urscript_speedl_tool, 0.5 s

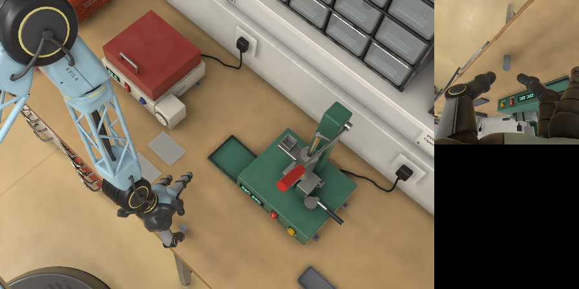R -68 1323 391, 38 93 -1, 0 1 100, 44, tips 0 -35 176, 30 125 157, 0 32 178, -30 125 157. Camera 2230, 2 90 43, 100 -3 0

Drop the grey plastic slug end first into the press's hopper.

speedl(in_tool([0.015, 0.000, 0.062, -0.02, 0.00, -0.01]), a=5)
rq_move(204)
set_thumb([0.000, 0.011, 0.000])
set_index([0.000, 0.000, 0.002])
set_middle([0.000, -0.010, 0.000])
set_ring([0.000, 0.000, 0.002])
